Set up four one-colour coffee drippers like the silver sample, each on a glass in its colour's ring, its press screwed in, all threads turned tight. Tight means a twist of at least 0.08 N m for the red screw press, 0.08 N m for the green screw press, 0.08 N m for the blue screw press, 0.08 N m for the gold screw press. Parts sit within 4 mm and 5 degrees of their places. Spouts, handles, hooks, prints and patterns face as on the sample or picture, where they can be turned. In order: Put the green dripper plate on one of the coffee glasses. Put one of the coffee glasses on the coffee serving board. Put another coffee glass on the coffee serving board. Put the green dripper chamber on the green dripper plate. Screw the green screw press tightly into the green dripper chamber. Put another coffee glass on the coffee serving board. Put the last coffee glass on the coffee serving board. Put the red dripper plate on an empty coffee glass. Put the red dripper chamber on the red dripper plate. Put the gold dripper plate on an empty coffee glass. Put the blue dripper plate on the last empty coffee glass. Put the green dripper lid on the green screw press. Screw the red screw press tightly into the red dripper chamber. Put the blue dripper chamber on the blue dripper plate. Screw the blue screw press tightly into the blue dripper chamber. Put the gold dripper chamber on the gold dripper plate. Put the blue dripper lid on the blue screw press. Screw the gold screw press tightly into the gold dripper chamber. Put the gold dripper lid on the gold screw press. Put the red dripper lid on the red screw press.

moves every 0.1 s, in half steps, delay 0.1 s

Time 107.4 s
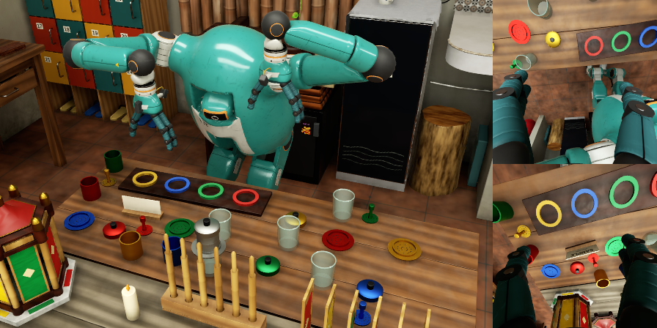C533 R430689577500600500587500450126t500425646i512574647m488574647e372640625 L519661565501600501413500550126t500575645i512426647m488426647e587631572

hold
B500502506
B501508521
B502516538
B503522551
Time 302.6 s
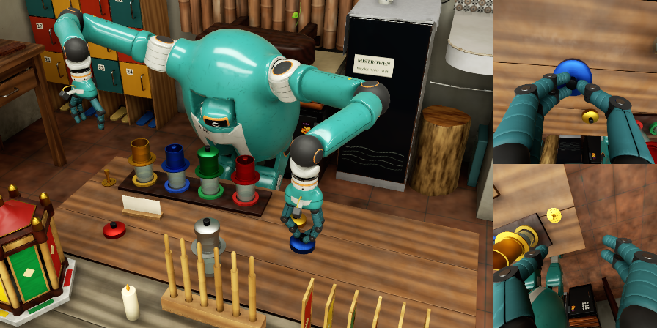C533 R375691610500600500418500557078t500452646i512547647m488547647e352633682 L532706490500600500406500535006t500511645i512486646m488488647e579645548

hold
R497502505 L489494512500498500500
R491504510 L476488528500496500500
R486506517 L462480542500494500500
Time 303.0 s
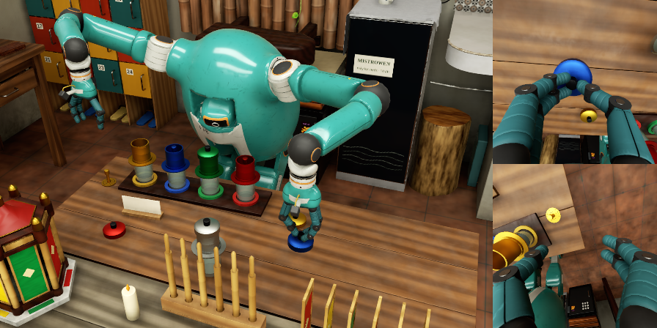C533 R374691611500600500418500557078t500452646i512547647m488547647e352633682 L531705491500600500406500534006t500511645i512486646m488488647e579645548

R484508521 L453474552500492500500
R481510524 L443470563500492500500
R476510528 L437468571500492500500
R475510529 L434466573500492500500
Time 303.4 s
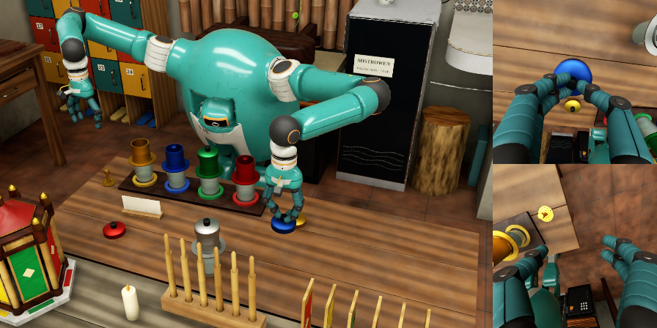C533 R370693615500600500418500557078t500452646i512547647m488547647e353634688 L520700504500600500404500528006t500511645i512486646m488488647e580643549

R477510529 L434466573503490500500
R479512528 L434468573503490500500
R476514528 L434470573501492502500e469490482
R476514528 L434470573500492500500e461488478
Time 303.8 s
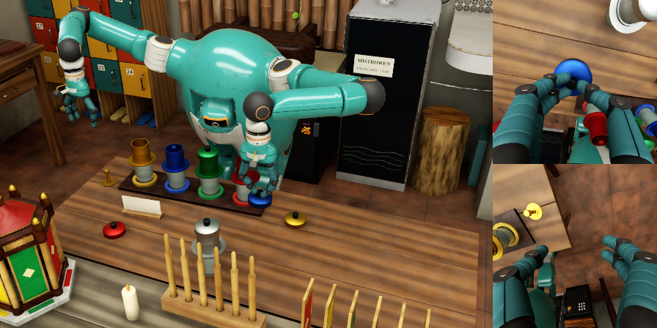C533 R365695622500600500418500557078t500452646i512547647m488547647e355635696 L505692520500600500402500522006t500511645i512486646m488488647e576642546

R476514528 L435470575500490500500e457490476
R478514526 L435472575501490502500e444492474
R478514526 L432472575503492500500e440492472
R478516526 L432474575503492500500e431484474
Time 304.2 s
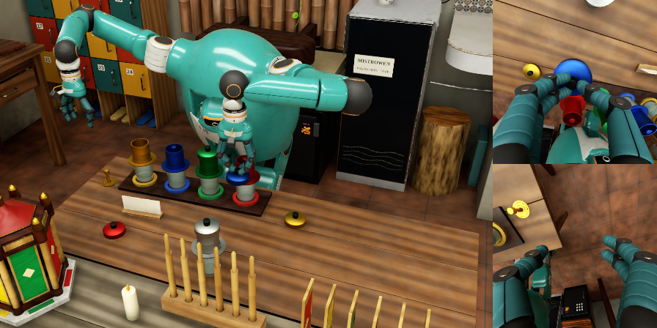C533 R360699628500600500418500557078t500452646i512547647m488547647e358636703 L491686536500600499401500515006t500511645i512486646m488488647e566640541

R478518526 L432474575501490502500e424482477
R478518526 L433474576501490502500
R478518526 L433478576502492499500
R479516525 L432480575500492500500
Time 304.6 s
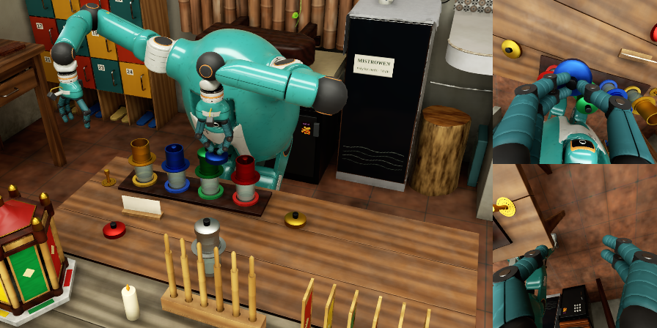C533 R355703634500600500418500557078t500452646i512547647m488547647e361637708 L476680553500600500400500508006t500511645i512486646m488488647e550636536

R479520525 L431488576501490502500
R479520525 L432498578501490502500
R479520525 L432506578501492502500e403484508
R479520525e510506515 L432516575501492502500e405484514
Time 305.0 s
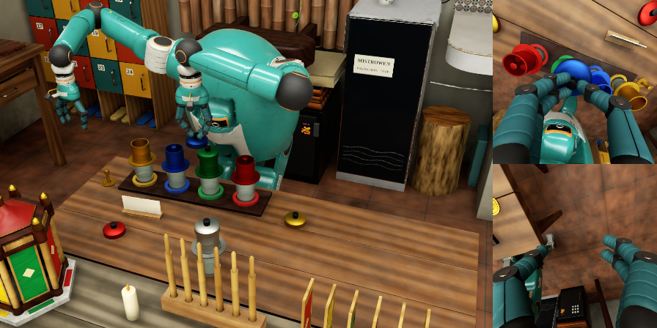C533 R350707639500600500418500557078t500452646i512547647m488547647e364637712 L461679569500600500400500502006t500511645i512486646m488488647e529632534

R479520525 L434522573500490500500
R481518521 L441526567500490500500
R484516518 L449526558501492502500
R489512515 L462526542501492502500
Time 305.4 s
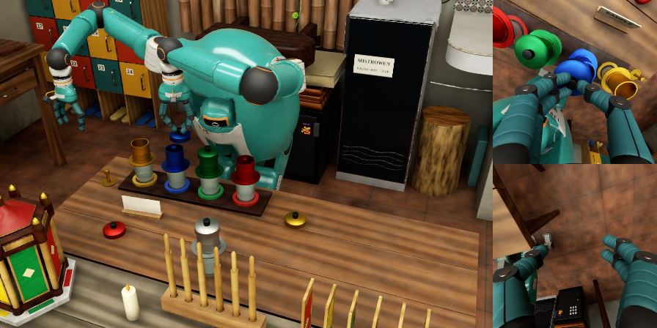C533 R346711645500600500418500557078t500452646i512547647m488547647e366637716 L448683585501600499400500495006t500511645i512486646m488488647e508630538

R492508512 L476526528501492502500
R495504507 L487516513
L495504504500498500500
hold
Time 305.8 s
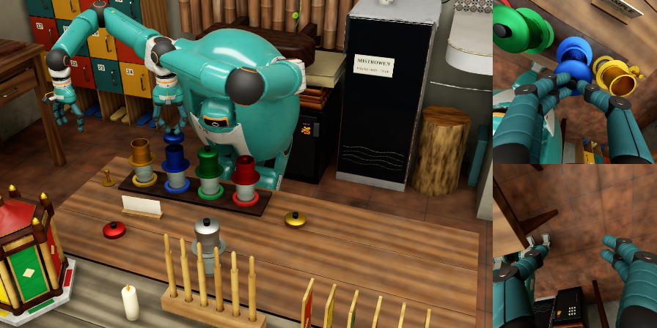C533 R344712647500600500418500557078t500452646i512547647m488547647e367637717 L443688590500600500400500490006t500511645i512486646m488488647e499632541

hold
L501510489
L502518477501500502500
L501518476
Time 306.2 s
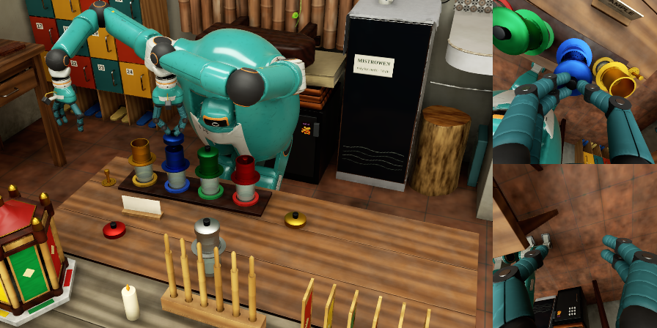C533 R344712647500600500418500557078t500452646i512547647m488547647e367637717 L443689588500600500400500490006t500511645i512486646m488488647e499632541

L500512482t500489495i500512495
L499510490
L500510497
L502510499
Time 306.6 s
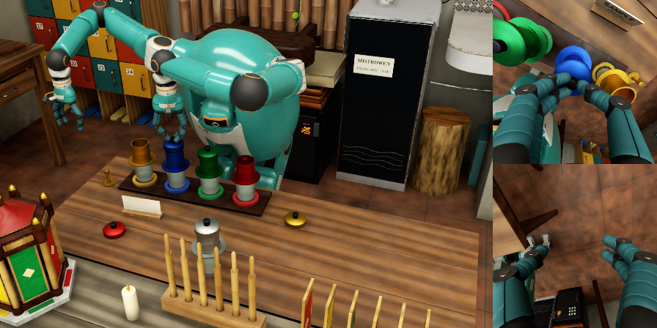C533 R344712647500600500418500557078t500452646i512547647m488547647e367637717 L443692585500600500400500490006t500511645i512486646m488489647e502635539

L500512500
L497510500
L496508501
hold
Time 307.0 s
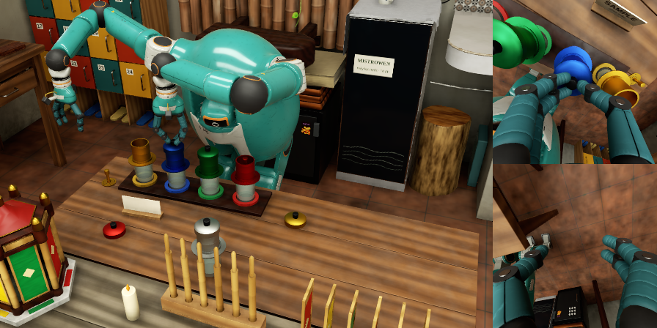C533 R344712647500600500418500557078t500452646i512547647m488547647e367637717 L443694585500600500400500490006t500511645i512486646m488489647e502636539

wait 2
Lt500494498i500506498m500505498
L500498500t500499500i500501500m500501500
L500496500t500501500i500498500m500498500
Lt500502500i500497500m500497500
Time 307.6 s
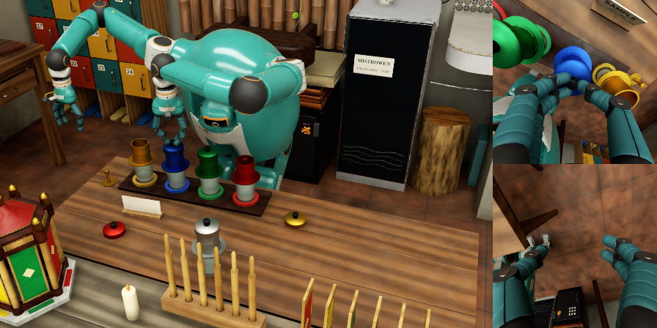C533 R344712647500600500418500557078t500452646i512547647m488547647e367637717 L443694585500600500400500490007t500512646i512486646m488488647e501636539

Lt500503499i500496499m500496499
Lt500506500i500495500m500495500
hold
Lt500504500i500500501
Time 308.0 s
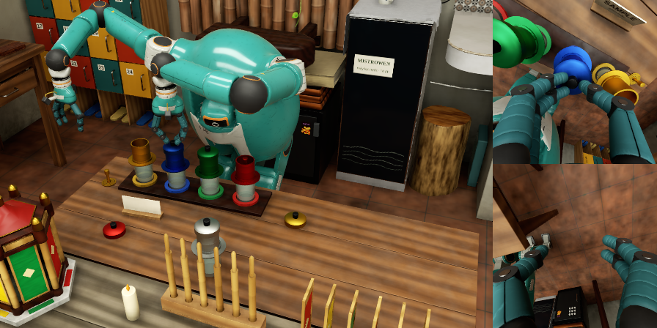C533 R344712647500600500418500557078t500452646i512547647m488547647e367637717 L443694585500600500400500490015t500515645i512482646m488484646e501636539

L500496500t500505500i500499500m500496500
L500482500500496500500t500509500i500494500m500492500
L494464502500490500500
L471456506500484500500
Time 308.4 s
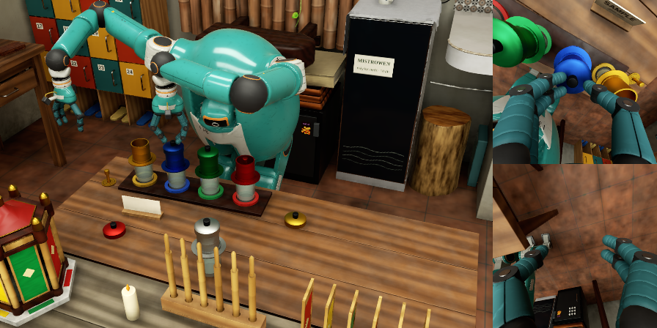C533 R344712647500600500418500557078t500452646i512547647m488547647e367637717 L443692585500600500401500489026t500522646i512479646m488479647e502635539

L445460509500480500500
L419474515502478499500
L403490518500476500500
L396504519500476500500
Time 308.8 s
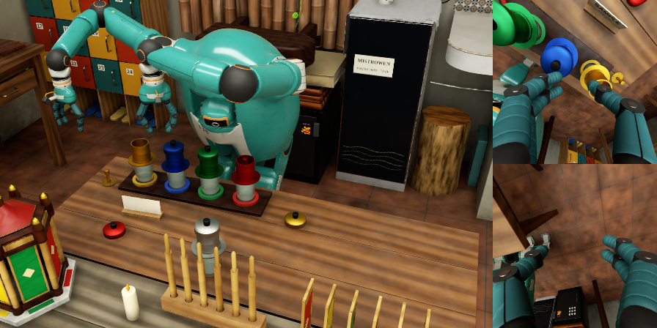C533 R344712647499600500418500557078t500452646i512547647m488547647e367637717 L432684587500600501403500475036t500527646i512474646m488474647e493631545

L395512517500476500500
L395522517498478501500
L398530518498478501500
L408546517498476501500
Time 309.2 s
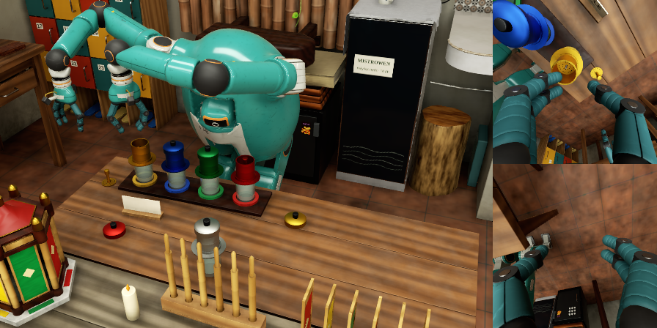C533 R344712647499600500418500557078t500452646i512547647m488547647e367637717 L409686591501600501409501458036t500527646i512474646m488474647e475632558

L421564514500476503500
L440584509500476503500
L455596506500476503500
L468594506500478503500
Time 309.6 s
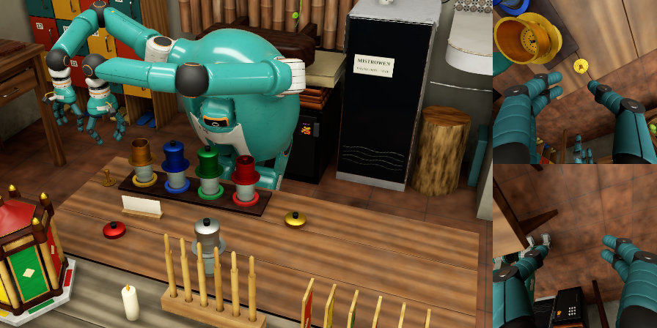C533 R344712647499600500418500557078t500452646i512547647m488547647e367637717 L392700594501600500418501442036t500527646i512474646m488474647e462641571

L475582505498478501500
L484564503500476500500
L490548501500478500500
L494526499
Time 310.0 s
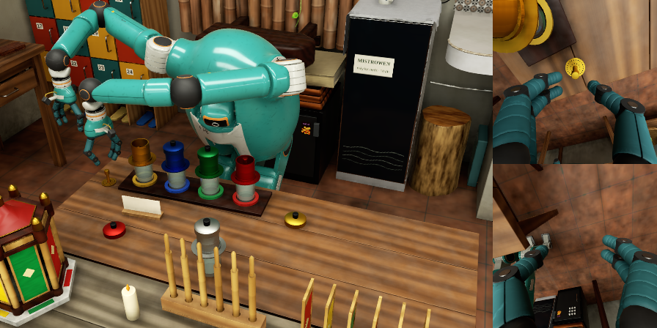C533 R344712647499600500418500557078t500452646i512547647m488547647e367637717 L386717595501600500430500429036t500527646i512474646m488474647e458651576

L500508500500496500500
hold
hold
L499506498500500503500t500495500i500504500m500504500
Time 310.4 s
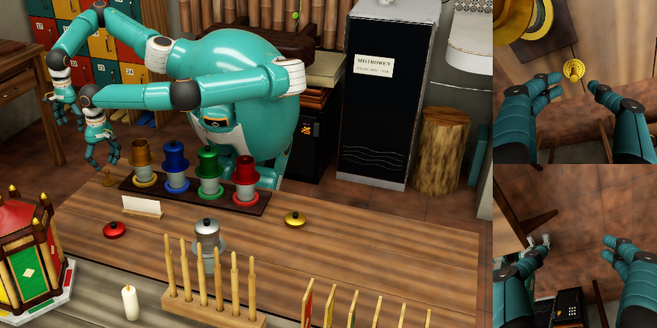C533 R344712647499600500418500557078t500452646i512547647m488547647e367637717 L385721595500600500434500425036t500527646i512474646m488474647e457653577

L499514498t500494500i500505500m500505500
L499522498t500494500m500505500
L500526500t500494500i500505500m500505500
L500522500t500494500i500505500m500505500
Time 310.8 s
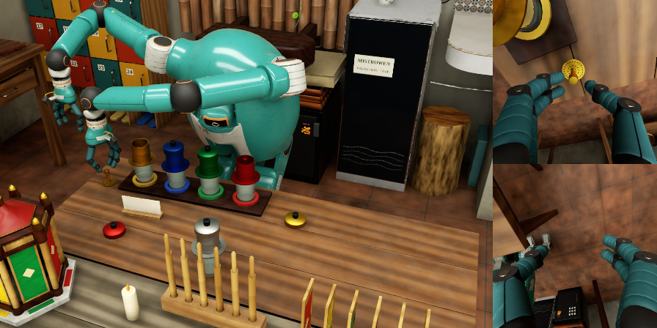C533 R344712647500600500418500557078t500452646i512547647m488547647e367637717 L385723595499600500434500425027t500522646i512478646m488478647e457655577

L498516501t500494500i500505500m500505500
Lt500494500i500505500m500505500
L500502500t500494500i500505500m500505500
Lt500494500i500505500m500505500
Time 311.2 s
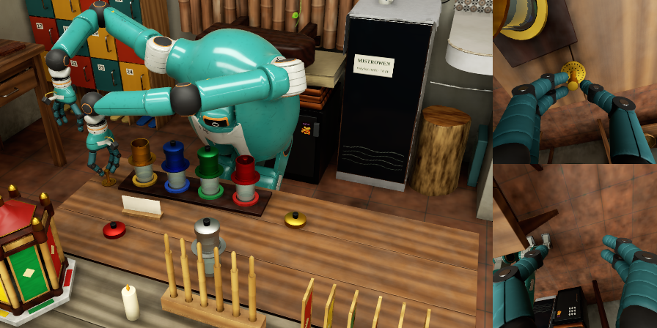C533 R344712647500600500418500557078t500452646i512547647m488547647e367637717 L385727595499600500434500425014t500515646i512483647m488484647e457657577

Lt500494500i500505500m500505500
Lt500499500i500500499m500506500
Lt500496498i500503499m500503499
Lt500491495i500507497m500505497
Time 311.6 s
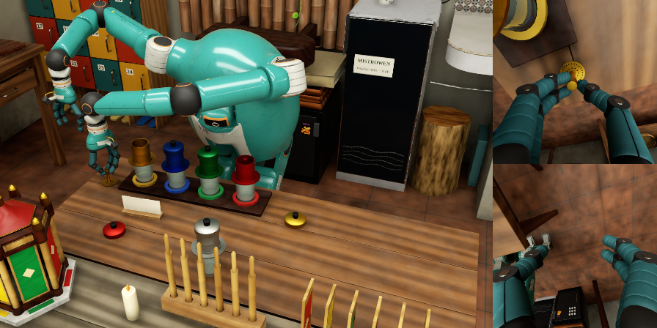C533 R344712647500600500418500557078t500452646i512547647m488547647e367637717 L385727595499600500434500425007t500511647i512486647m488488647e457657577

Lt500487494i500510497m500507496
Lt500490496i500508498m500506497
hold
Li500508497m500507497
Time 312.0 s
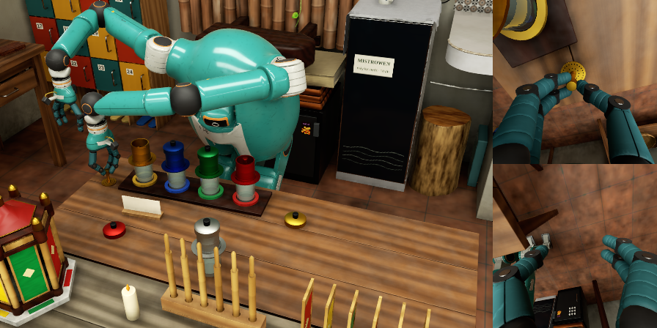C533 R344712647500600500418500557078t500452646i512547647m488547647e367637717 L385727595499600500434500425005t500510645i512487647m488489646e457657577

R502500499502500499500 L500498500
R511494488505502496500 L500482500500494500500
R524486475508502494500 L503462500500488500500t500490495
R538476461514504488500 L509442498500480500500
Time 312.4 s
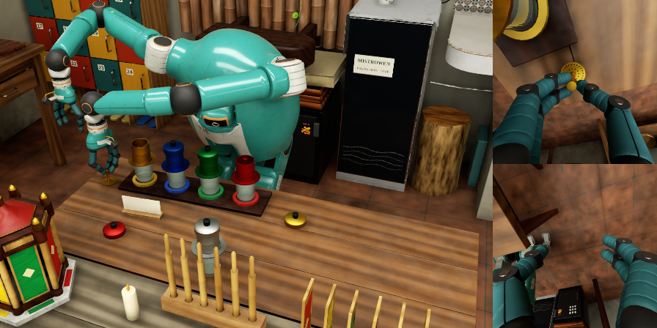C533 R345712646501600501418500557078t500452646i512547647m488547647e366637715 L385726595499600500435500424005t500510646i512487647m488489646e457656577

R549470449520504486500 L516426492500472500500
R557466437521506485500 L527414485502470499500t500490495i500509496m500508497
R565464431521506485500 L538406484502470499500
R569462430521506485500 L543404483500470500500t500489495i500510496m500509497
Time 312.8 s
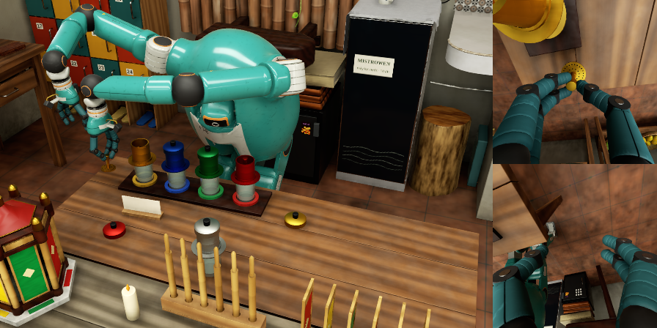C533 R356706635511598514420500560078t500452646i512547647m488547647e357636701 L389710594499600500450500413004t500509645i512487647m488489646e460646572

R569464430520506483500 L543404483500470500500
R568466428520506483500e479494393 L546408483502470499500t500488495m500509496e539434472
R568470428520506483500 L552416478502470499500
R570472428518506485500 L571440470502470499500
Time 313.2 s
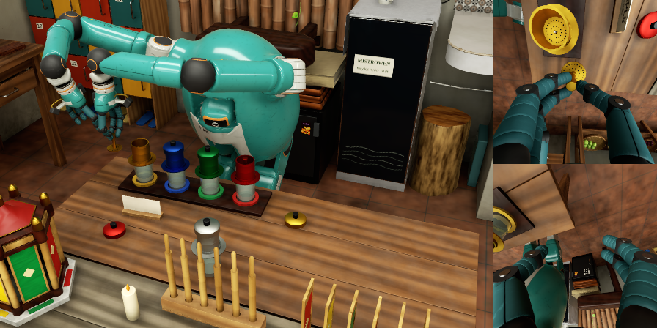C533 R371698620523593528423500564078t500452646i512547647m488547647e350636678 L398689590499600500472500404004t500509645i512487646m488489646e469632565

R572476427519506482500 L587466464502470499500
R571478426519506482500 L596480459502470499500
R571482426519506482500 L596482462502470499500
R571494426519506482500e524508394 L593478474500470500500
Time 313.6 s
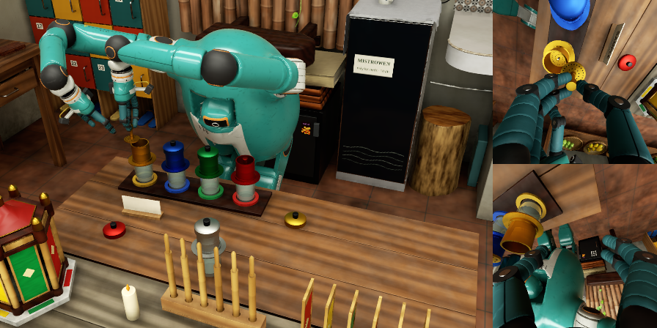C533 R387692604536584540426500567078t500452646i512547647m488547647e350636654 L416680582499600500494500400004t500509645i512487646m488489646e485624553

R570510428519506482500e529516398 L580480493500470500500
R562540440517506483500 L520500525500470497500
R554564458517506483500 L457522551502470496500
R546566493517506480500 L429530559500472497500
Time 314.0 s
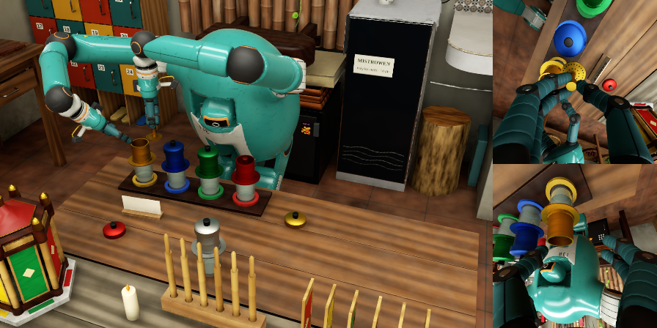C533 R403695589548573549429499570078t500452646i512547647m488547647e356640632 L431677581499600500517500402004t500509645i512487646m488489646e497620547

R545558523517506480500 L434530549500470500500
R538542531516508482500 L453528534501470502500
R529526525514506483500 L470524523501472502500
R516514513509504490500 L485516510500482500500
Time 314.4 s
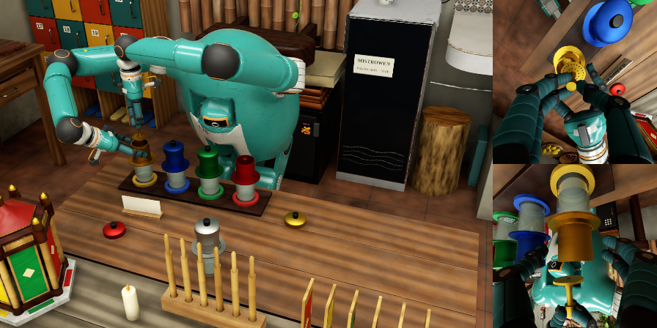C533 R413707591560558556432500573078t500452646i512547647m488547647e356650627 L417684591500600500539500408004t500509645i512487646m488489646e483621556

hold
L500500500
hold
Rt500505500i500496500m500496500 L500502500
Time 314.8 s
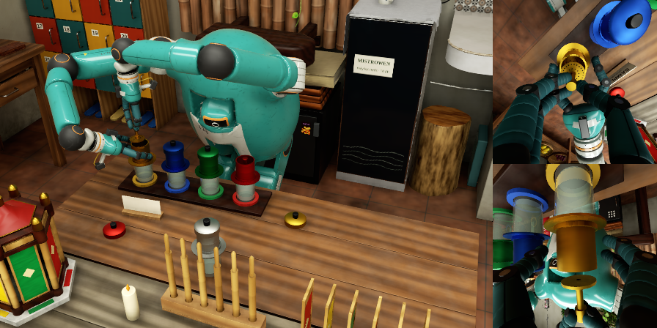C533 R415708592563552557433500575078t500452646i512547647m488547647e356653627 L415686593500600500546500411004t500509645i512487646m488489646e481622558

R498500501i500495500m500495500 L505510503
R500502503499500498500i500495500m500495500 L509518505
Rt500504500i500495500m500495500 L507516505
Rt500504500i500495500m500495500 L501512502
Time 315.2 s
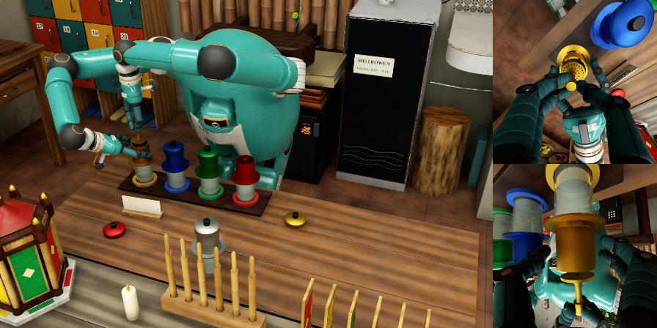C533 R415709593564552557433500575070t500456646i512543647m488543647e356653628 L416688593500600500546500411004t500509645i512487646m488489646e481622557

Rt500504500i500495500m500495500 L500514500
Rt500505500i500495500m500495500 L500520500
Rt500505500i500495500m500495500 L500528500
Rt500505500i500495500m500495500 L502536499
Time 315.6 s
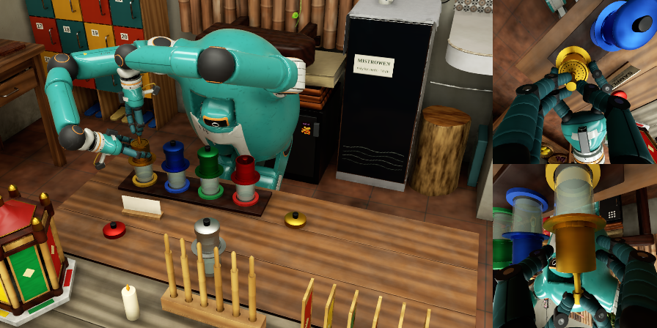C533 R415709593564552557433501575060t500461646i512538647m488537647e356653628 L417691594500600500546500411004t500509645i512487646m488489646e481624556

Rt500505500i500495500m500495500 L500534497
Rt500501500i500499500m500495500 L500528497
Rt500503500i500498500m500498500 L500518500
Rt500508498i500494499m500495499 L500510500
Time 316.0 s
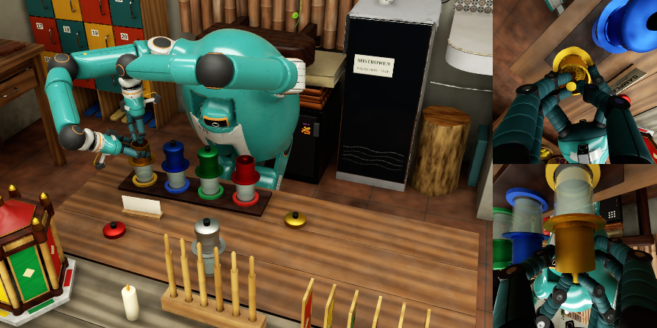C533 R415709593564552557433501575053t500464646i512534647m488533647e356653628 L417698593500600500546500411004t500509645i512487646m488489646e480627555

Rt500513497i500490498m500492498
Rt500514497i500489498m500489498
Rt500514497i500488498m500488498
hold
R500500500t500517496i500486497m500486497 Lt500491496i500508497m500507497
R500502500t500527492i500479495m500479495 L500500500t500497499i500503499m500502499
Rt500530489i500475493m500476493 L500498500t500501500i500499500m500499500
R500504500t500531489m500475493 L500494500t500502500i500498500m500498500
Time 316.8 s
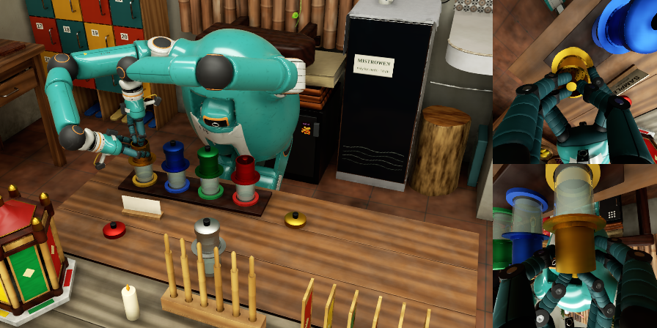C533 R415709593564552557433501575049t500467645i512533646m488533647e356653628 L417699593500600500546500411004t500510645i512487646m488489646e480628555

L500492500t500503500i500497500m500497500
Ri500475493 Lt500504500i500496500m500496500
Lt500506500i500496500m500495500
Li500498500
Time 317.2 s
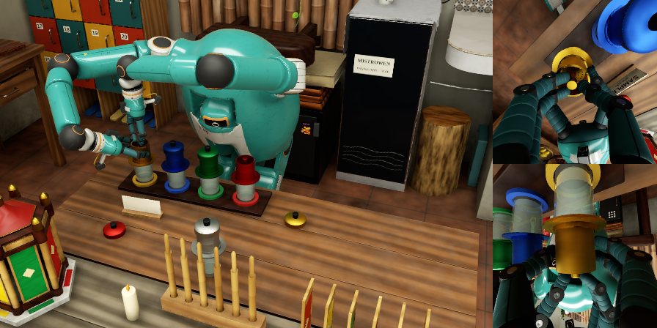C533 R415709593564552557433501575049t500467645i512533646m488532647e356653628 L417698593500600500546500411011t500513646i512484646m488485646e480627555

Li500501500m500499500
Lt500495500i500504500m500504500
L498504501i500505500
L498506501t500494500i500505500m500505500
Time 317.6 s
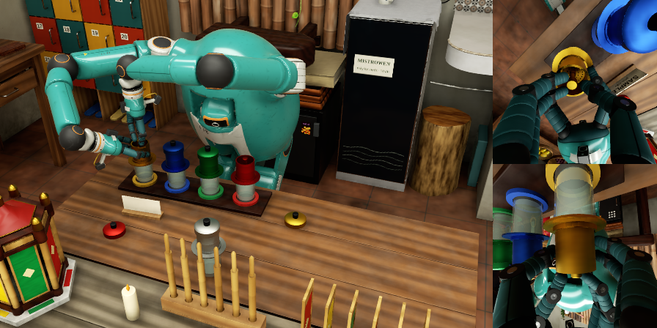C533 R415709593564552557433500575049t500467645i512533646m488532647e356653628 L417698593500600500546500411014t500515646i512484647m488484646e480627555

L498506501t500494500i500505500m500505500
L498506501t500499500i500502500m500505500
Lt500498499m500501500
L500504500500504500500t500488494i500508497m500507497
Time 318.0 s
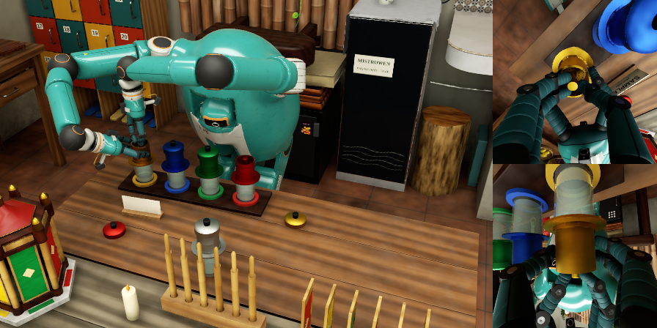C533 R415709593564552557433500575049t500467645i512533646m488532647e356653628 L417699593500600500546500411007t500512646i512487647m488488647e480628555

L500504500498522501500t500477488i500516493m500514493
L499502498498546501500t500471483i500522489m500520490
L497500500500576500500m500520490
L496500501500598500500m500520490
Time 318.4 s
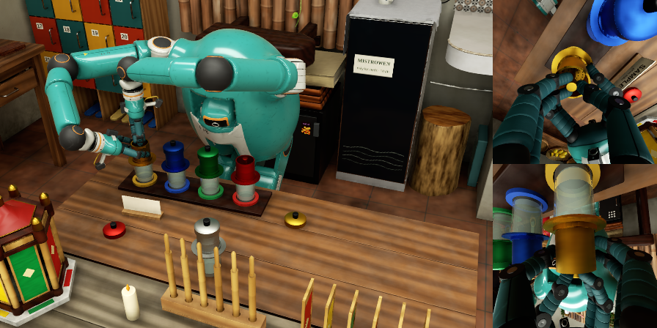C533 R415709593564552557433500574049t500467645i512533646m488533647e356653628 L417699593499600500523500403002t500509645i512489646m488490646e480629555

L496500501499608498500
L497500503497612500500
L497500503498612501500
L498500504500610500500
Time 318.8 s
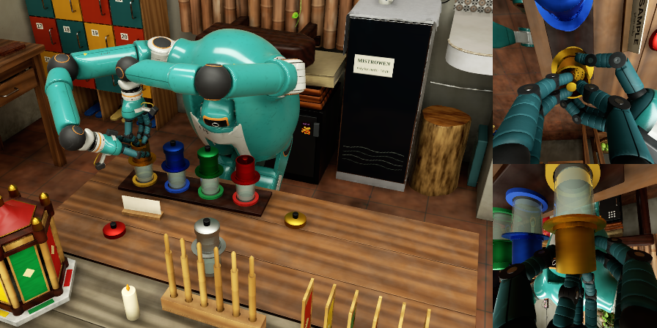C533 R415709593564552557433501575049t500467645i512533646m488532647e356653628 L416699593499600500445499416002t500509645i512489646m488490646e479634553

L498500504497610500500
L498500504497612500500
L500500503497612500500
L500500503500610500500
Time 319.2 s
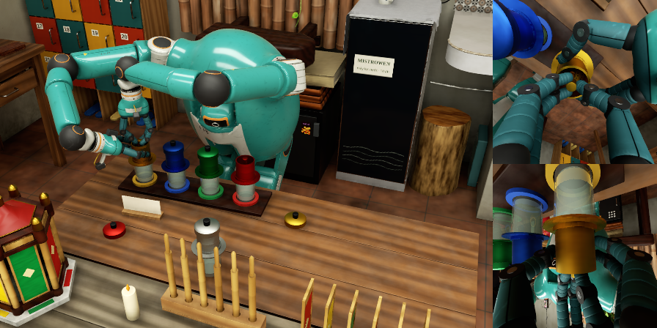C533 R415709593564552557433501575049t500467645i512533646m488532647e356653628 L415699594500600500401499484002t500509645i512489646m488490646e478638553

L503500503500610500500e500510497
L503500503498612501500
L503500503498612501500
L503500500497610500500
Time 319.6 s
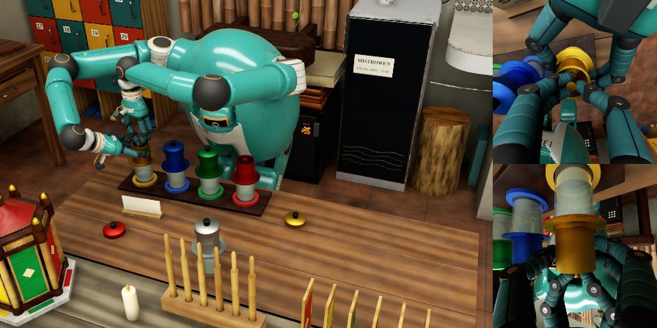C533 R415709593564552557433500575049t500467645i512533646m488532647e356653628 L416700595499600500422499563002t500509645i512489646m488490646e477641552

L503500500497610500500
L503500500498612501500
L504500499500612500500
L503500497499610498500
